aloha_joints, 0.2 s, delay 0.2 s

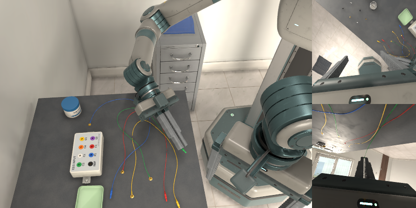R joints 25 49 -31 105 102 -51 121, 600 -173 74, 29 86 -41, -96 28 -9, 4. L joints 100 10 -89 63 98 -98 53, 720 34 267, 0 0 -100, 0 -100 0, 128. Torso joints 688. Camera 976 16 784, -50 -38 -78, -60 80 0
[1.751, 0.180, -1.545, 1.101, 1.702, -1.702, 0.933, 1.00, 0.443, 0.847, -0.546, 1.825, 1.782, -0.896, 2.108, 0.03, 0.688]

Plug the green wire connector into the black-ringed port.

[1.750, 0.181, -1.545, 1.104, 1.701, -1.701, 0.934, 1.00, 0.912, 0.837, -0.857, 1.832, 1.232, -1.326, 2.187, 0.00, 0.689]
